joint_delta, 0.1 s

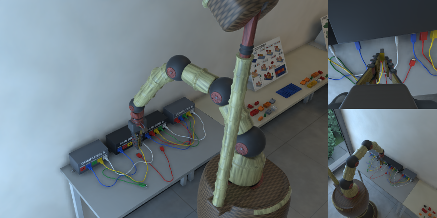R joints -14 40 35 72 0 32 14, 648 158 76, 0 0 -100, 0 -100 0, 14. Torso joints 344. Base. Camera -592 879 1423, 65 -46 -61, -57 -82 3

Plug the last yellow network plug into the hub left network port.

R494544486460500511457494 B500500500
